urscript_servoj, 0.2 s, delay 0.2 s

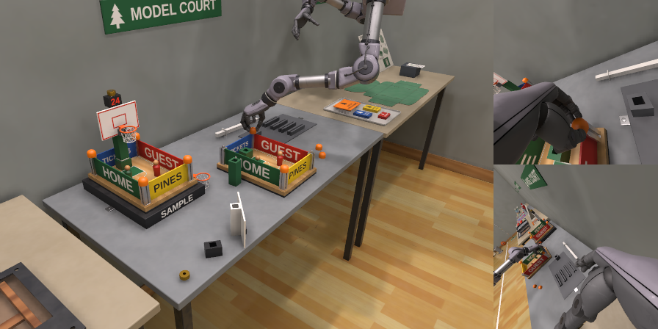R joints 0 50 128 97 -82 44, 351 -211 410, -56 67 -48, 82 38 -43, 96, tips 15 -12 123, 26 105 124, 5 106 125, -16 106 122, -40 102 103. L joints -9 26 89 20 -42 12, 435 453 114, 3 -1 -100, -99 -15 -3, 18, tips 15 -30 124, 22 -63 125, 5 -63 125, -12 -43 56, -28 -40 51. Torso joints 663. Base. Camera 20 1845 753, 26 -83 -49, -95 -31 1
servoj([0.0083, 0.8732, 2.2334, 1.6865, -1.4356, 0.7656]) # right
rq_move(0) # right
set_thumb([0.015, -0.012, 0.123]) # right
set_index([0.026, 0.105, 0.124]) # right
set_middle([0.005, 0.106, 0.125]) # right
set_ring([-0.016, 0.106, 0.122]) # right
set_little([-0.040, 0.102, 0.103]) # right
servoj([-0.1592, 0.4595, 1.5616, 0.3462, -0.7410, 0.2056]) # left
rq_move(206) # left
set_thumb([0.015, -0.030, 0.124]) # left
set_index([0.022, -0.063, 0.125]) # left
set_middle([0.005, -0.063, 0.125]) # left
set_ring([-0.012, -0.043, 0.056]) # left
set_little([-0.028, -0.040, 0.051]) # left
set_torso([0.663])
set_base([0.000, 0.000, 0.0000])

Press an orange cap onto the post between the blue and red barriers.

servoj([-0.0021, 0.9013, 2.2404, 1.7034, -1.4145, 0.7650]) # right
servoj([-0.1744, 0.4381, 1.5165, 0.3478, -0.7118, 0.1864]) # left
rq_move(247) # left
set_thumb([0.020, -0.071, 0.104]) # left
set_index([0.020, -0.040, 0.115]) # left
set_middle([0.005, -0.042, 0.115]) # left
set_little([-0.027, -0.040, 0.051]) # left
set_torso([0.661])
